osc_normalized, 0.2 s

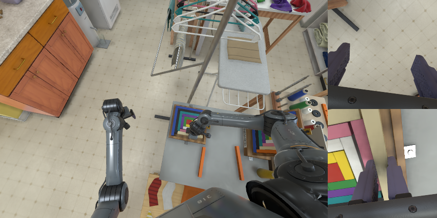R 279 -260 957, 0 0 -100, -82 57 0, 18. L 502 99 1129, 0 0 -100, 0 100 0, 94. Base. Camera 211 -23 1863, 33 -15 -93, -41 -91 0

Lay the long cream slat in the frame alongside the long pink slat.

[0.000, 0.000, 0.000, 0.000, 0.000, 0.000, 0.99, 0.000, 0.000, 0.000, 0.000, 0.000, 0.000, -1.00, 0.000, 0.000, 0.000]
